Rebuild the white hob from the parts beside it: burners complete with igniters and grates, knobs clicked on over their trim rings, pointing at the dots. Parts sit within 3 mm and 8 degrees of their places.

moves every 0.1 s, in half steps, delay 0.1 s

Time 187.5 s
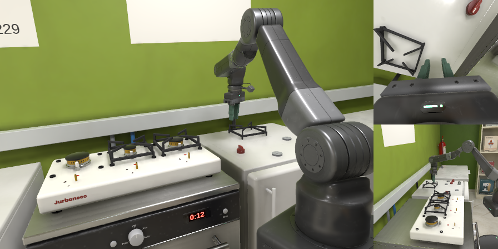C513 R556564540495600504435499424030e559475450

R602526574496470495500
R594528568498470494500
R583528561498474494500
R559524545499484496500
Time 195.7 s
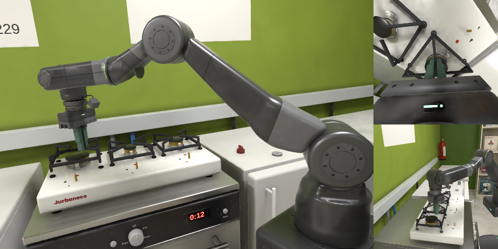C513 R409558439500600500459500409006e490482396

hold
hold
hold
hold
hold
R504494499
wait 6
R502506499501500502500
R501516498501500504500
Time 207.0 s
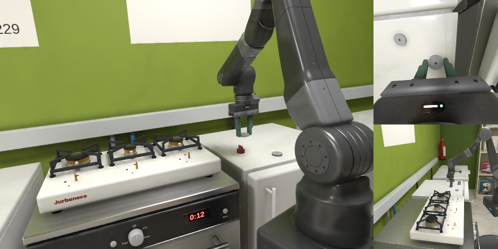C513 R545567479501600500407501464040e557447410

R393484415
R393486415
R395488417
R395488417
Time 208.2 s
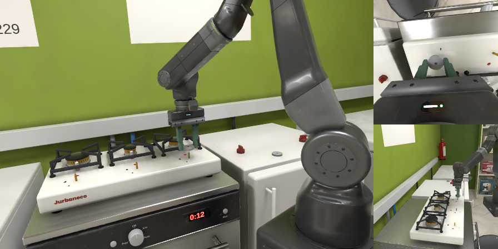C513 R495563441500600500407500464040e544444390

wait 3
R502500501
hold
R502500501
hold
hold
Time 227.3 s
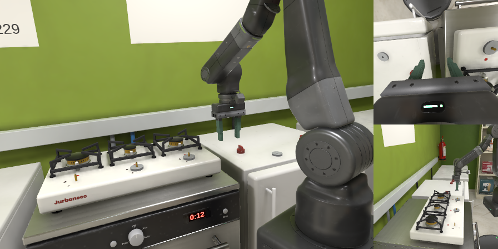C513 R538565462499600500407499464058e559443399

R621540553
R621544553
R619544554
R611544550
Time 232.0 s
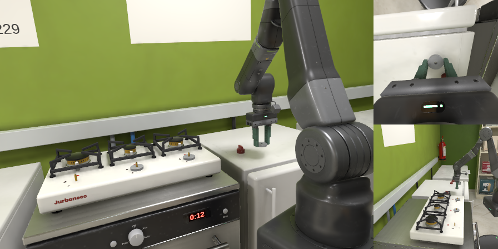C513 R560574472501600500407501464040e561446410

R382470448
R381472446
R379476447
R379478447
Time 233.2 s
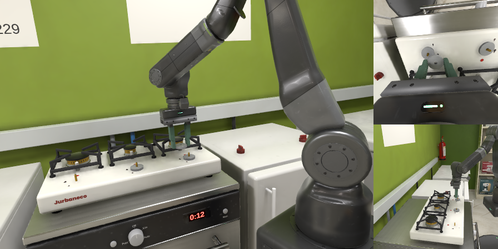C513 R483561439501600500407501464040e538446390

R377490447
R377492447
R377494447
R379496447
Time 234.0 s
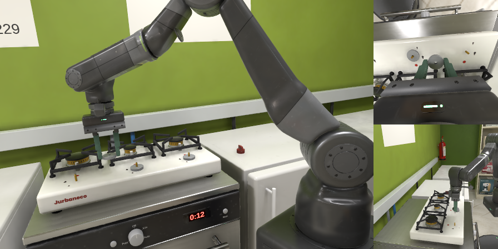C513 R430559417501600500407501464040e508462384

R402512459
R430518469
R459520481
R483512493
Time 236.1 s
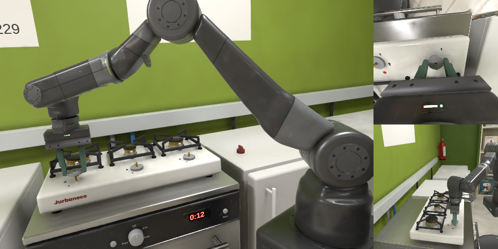C513 R414567410500600500407500464040e495473382

hold
hold
hold
R504506499
R504516499
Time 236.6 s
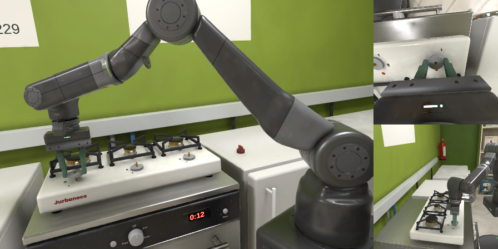C513 R414568410499600500407499464040e495473382

R502520499
R502516499
hold
R504502501
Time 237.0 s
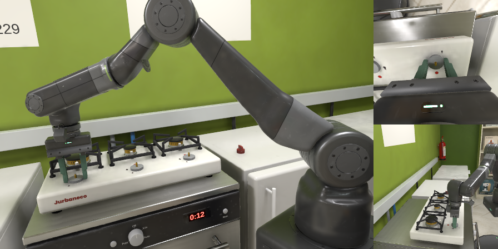C513 R414572410499600500407500464040e494474382

hold
hold
R502498499500500500515
hold
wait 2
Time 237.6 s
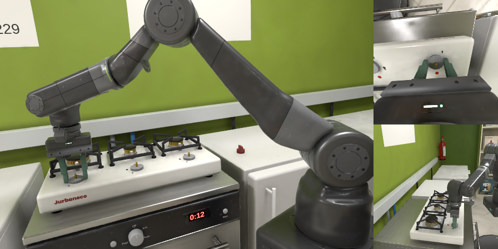C513 R414572410500600500407500464045e494474382

hold
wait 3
R504472501
R512444507
R538422522500502500500
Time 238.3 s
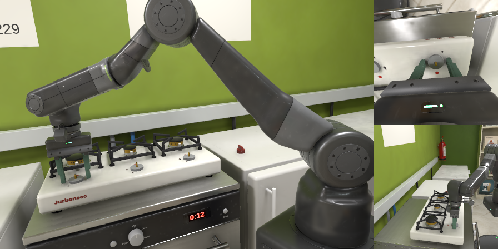C513 R414568410499600500407500464055e496472382

R567418540500504500478
R592430556500504500500
R605450564500504500500
R608468568500504500500
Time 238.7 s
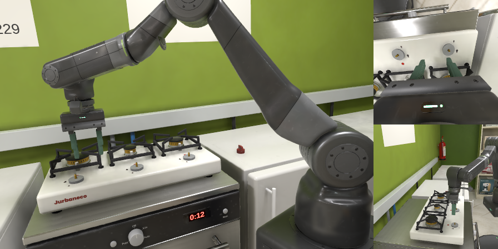C513 R429553420499600500406499466040e511459386

R611480569499504498500
R613488570501504498500
R615492570502504499500
R615496570500504500500
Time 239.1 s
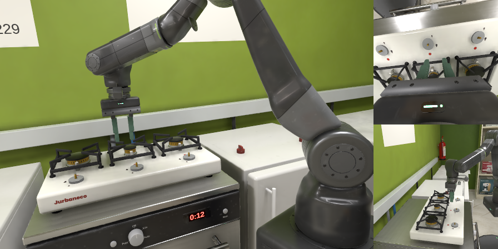C513 R453550434499600500405500469033e526451390

R613500570499504498500
R611506571499504498500
R613510570502504499500
R613512570502504499500
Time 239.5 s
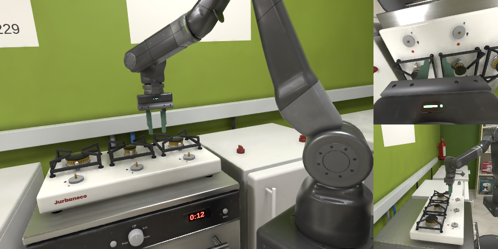C513 R476550449499600499404499472033e537447394

R613514570502504499500
R611518571499504498500
R611520569499504498500
R611522569502504499500
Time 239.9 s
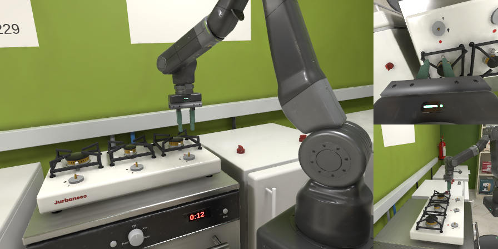C513 R500554464499600499403499475033e545446400

R611526569502504499500
R609530570501504498500
R607534570501504498500
R606540568502504499500
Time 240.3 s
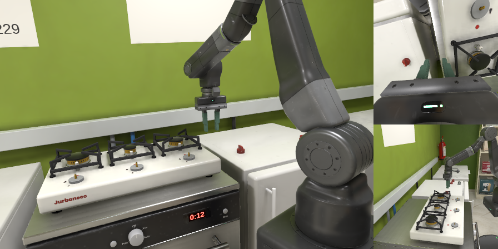C513 R524560478500600500403499477033e551448409

R603544565500504500500
R593552560499504498500
R580556549501504498500
R552552532
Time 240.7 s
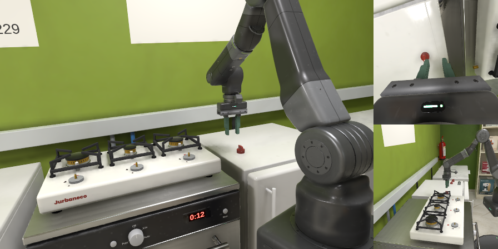C513 R545570491499600499402499480033e555453423

R528540517
R511522507
hold
hold
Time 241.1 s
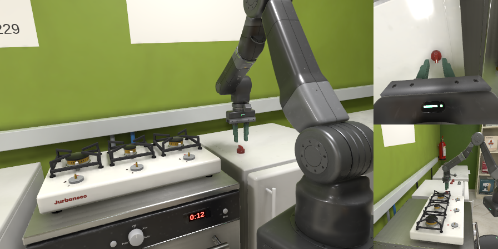C513 R550577495500600500402500481033e555456427

hold
hold
hold
R497500497
hold
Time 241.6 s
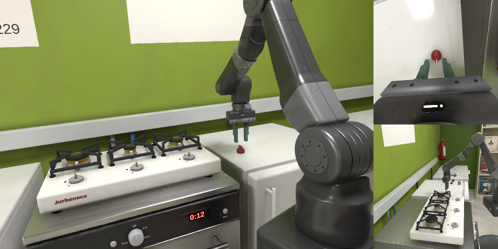C513 R550578495500600500402500481033e555456427

hold
R499498496
hold
R499498498
hold
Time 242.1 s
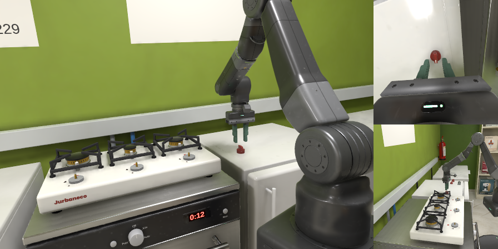C513 R550578495500600500402500481033e555456427

hold
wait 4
R501516498
R501534498
R501538498
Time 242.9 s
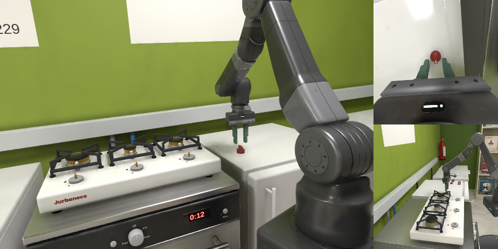C513 R550581495500600500402500481033e554457429

R499530498
R501518496
hold
hold
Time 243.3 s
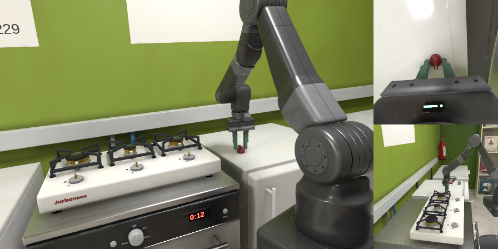C513 R550586495500600500402500481033e554459432

R499498498500502500467
hold
hold
hold
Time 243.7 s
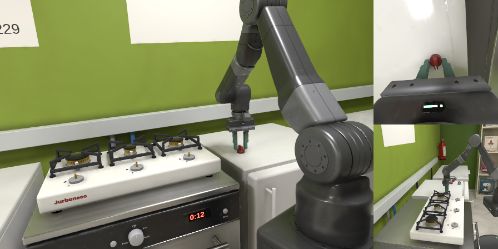C513 R550586495500600500402500482033e554459432

hold
hold
hold
hold
R493474492500498500500
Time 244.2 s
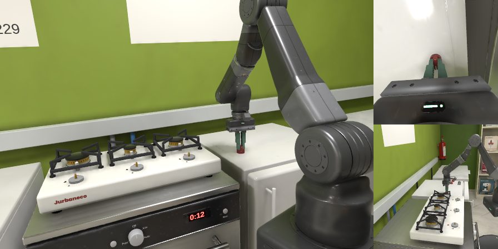C513 R550586495500600500402500482009e554459432

R484448482500496500500
R463428461500494500500
R442424440500494500500
R427426426500492500500
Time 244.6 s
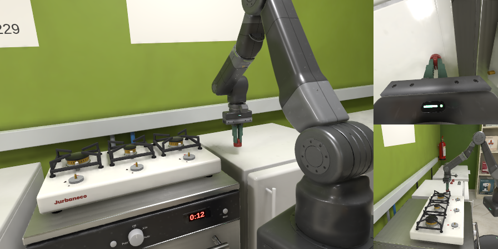C513 R542573488500600500402500478009e553452419

R421434419500492500500
R418442416498492501500
R418448414498492501500
R415454413499492502500
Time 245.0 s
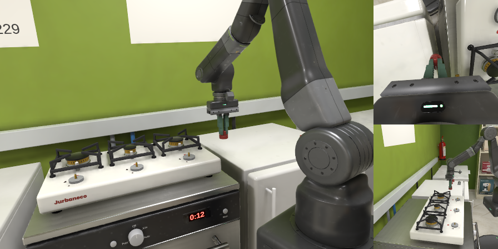C513 R525560470501600500404501472009e552445402

R413460411499492502500
R410468410498492501500
R412480410498492501500
R418500414498492501500
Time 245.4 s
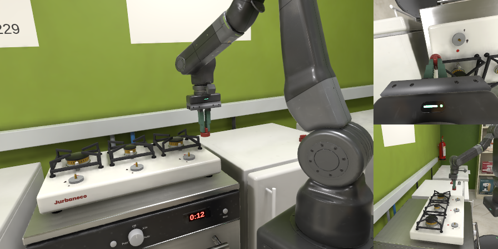C513 R506553452500600500406500467009e551442390

R430518427
R453532454500496500500
R477536478501498502500
R493524492
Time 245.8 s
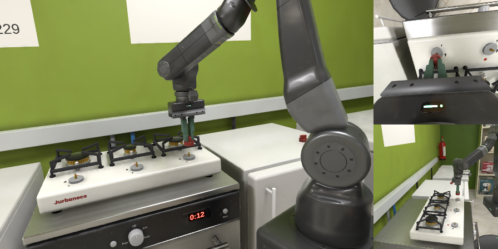C513 R495559441501600500407501464009e546443389

hold
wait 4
R502500501
hold
hold
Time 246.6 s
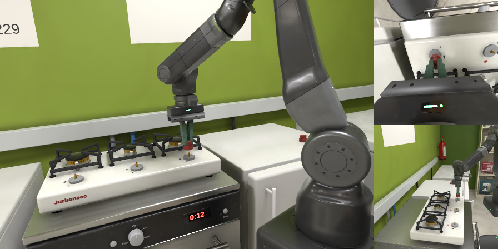C513 R495560441500600500407500464009e545443389

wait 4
R502512501502500499500
R502526501
R502530499502500499500
R502526499
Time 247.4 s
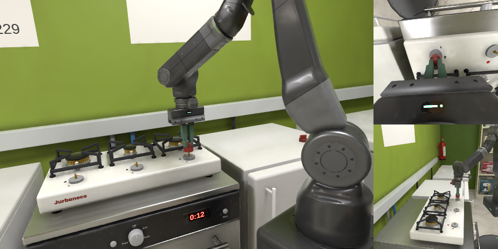C513 R495563441500600501407501464009e543444390

R502516499
R502504499
hold
hold
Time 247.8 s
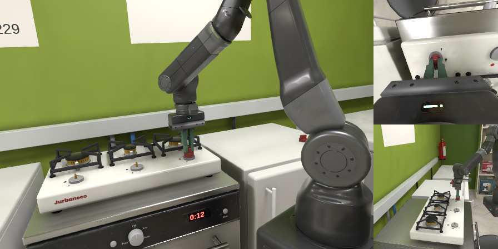C513 R495566441500600501407500464009e542445391

R502506499502500499500
R500512500
R500516500
R500520500
hold
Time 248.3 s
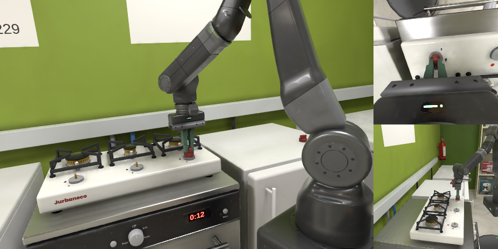C513 R495566441500600501407501464009e542445391

hold
R502508499
R502498499
R502496499
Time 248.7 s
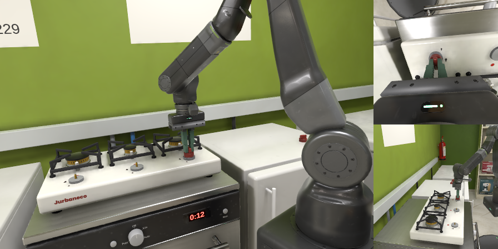C513 R495566441500600501407501464009e542445391

hold
hold
R500496500500500500514
hold
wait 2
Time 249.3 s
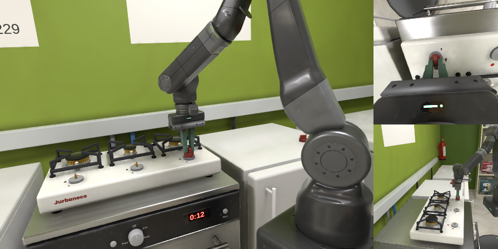C513 R495566441500600501407501464023e542445391

hold
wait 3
R504476499
R511456503500498500500
R542452521500494500500
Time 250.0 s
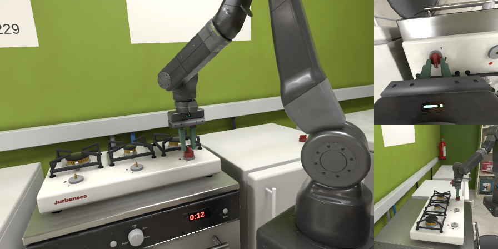C513 R496561442500600501407501464023e545443389

R575462540500492500510
R600476553500490500500
R610486559500488500500
R613496562500488500500
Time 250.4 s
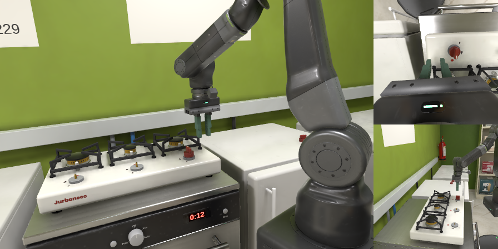C513 R515555452500600501410500457033e555441389

R615500561499488498500
R615504561501486498500
R613504562501486498500
R613506562500488500500
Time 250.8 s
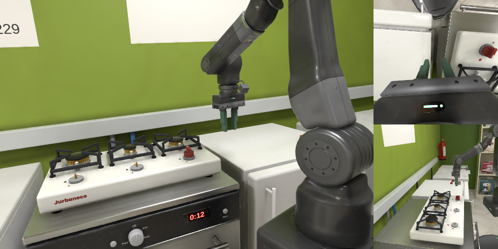C513 R539556465500600501415500448033e561441394

R615510561500488500500
R615510561501488498500
R613512562501488498500
R613512562501488498500
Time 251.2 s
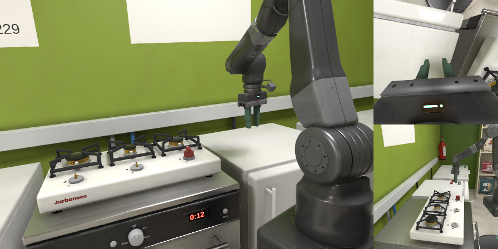C513 R563558478499600501419500441033e565443403

R613514562499488498500
R613514562499486498500
R613516562502486499500
R612516560502488499500
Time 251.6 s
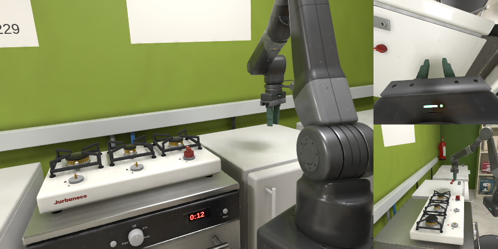C513 R587561491499600500426499433033e573448417

R612516560499488498500
R613518562499488498500
R610520561501488498500
R610522559502488499500
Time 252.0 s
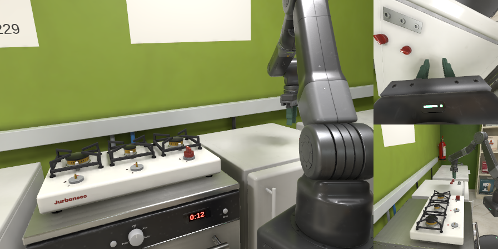C513 R611565504499600500432499427033e583457430

R610522559502488499500
R610526559499488498500
R607528557499486498500
R600532553502488499500
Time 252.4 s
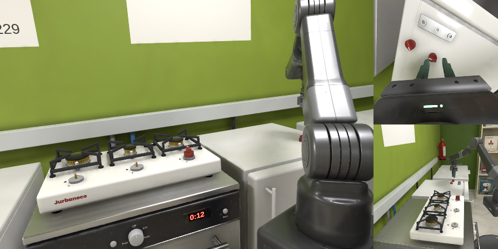C513 R635570517499600499439499421033e596470444

R587532547502490499500
R560530532
R534526517
R514516506
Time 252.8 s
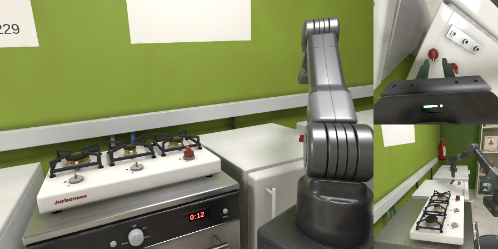C513 R649577524499600499443499418033e604481452

hold
hold
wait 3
R497496497
hold
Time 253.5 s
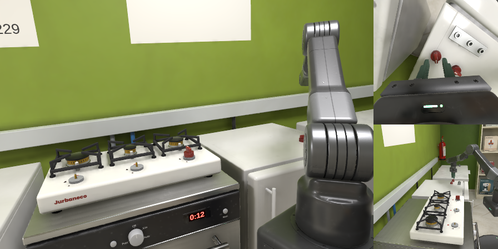C513 R649578524500600500443500418033e605482452

R497498497
hold
hold
hold
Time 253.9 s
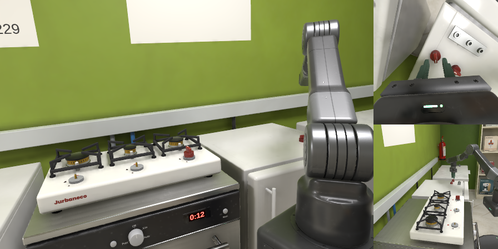C513 R649578524500600500443500418033e604482452

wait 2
R499516498
R499532498
R499538498
R501530498
R501518496
